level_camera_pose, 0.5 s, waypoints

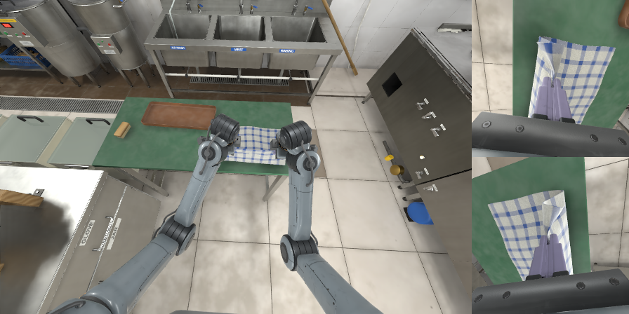R 172 571 316, 2 96 28, -8 28 -96, 2. L -26 572 331, 2 97 25, 7 -25 97, 2. Base. Camera 691, 0 89 45, 100 0 0
R543643329502596528492528404002 L493643333502597525507475597002 B500500500

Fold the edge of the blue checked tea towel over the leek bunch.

R544653345502596526493526404000 L494654348502597525507474596000
